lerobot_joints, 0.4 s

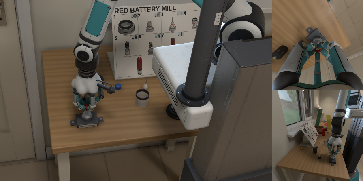R joints -58 51 112 0 16 -22, 297 386 94, 0 0 -100, 17 99 0, 20, tips 0 -17 146, 16 -6 146, 11 15 146, -11 15 146, -17 -5 147. Torso joints 866. Base. Camera -730 631 1149, 68 -28 -68, -32 -95 8
{"j1.pos": -58.3, "j2.pos": 51.2, "j3.pos": 112.4, "j4.pos": -0.1, "j5.pos": 16.5, "j6.pos": -21.9, "grip.pos": 13, "thumb_x.pos": 0.0, "thumb_y.pos": -17.2, "thumb_z.pos": 146.4, "index_x.pos": 16.4, "index_y.pos": -6.0, "index_z.pos": 146.3, "middle_x.pos": 10.7, "middle_y.pos": 14.6, "middle_z.pos": 146.5, "ring_x.pos": -11.0, "ring_y.pos": 14.8, "ring_z.pos": 146.3, "little_x.pos": -16.9, "little_y.pos": -5.4, "little_z.pos": 146.6, "t1.pos": 865.9, "forward.pos": 0.0, "left.pos": 0.0, "turn_left.pos": 0.0}

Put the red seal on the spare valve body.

{"j1.pos": -58.2, "j2.pos": 51.6, "j3.pos": 112.1, "j4.pos": -0.1, "j5.pos": 16.3, "j6.pos": -22.0, "grip.pos": 3, "thumb_x.pos": 0.0, "thumb_y.pos": -12.3, "thumb_z.pos": 143.5, "index_x.pos": 9.8, "index_y.pos": -4.1, "index_z.pos": 142.7, "middle_x.pos": 6.3, "middle_y.pos": 8.5, "middle_z.pos": 142.7, "ring_x.pos": -7.0, "ring_y.pos": 9.8, "ring_z.pos": 143.3, "little_x.pos": -11.7, "little_y.pos": -2.7, "little_z.pos": 144.1, "t1.pos": 865.9, "forward.pos": -0.2, "left.pos": -0.2, "turn_left.pos": 0.0}
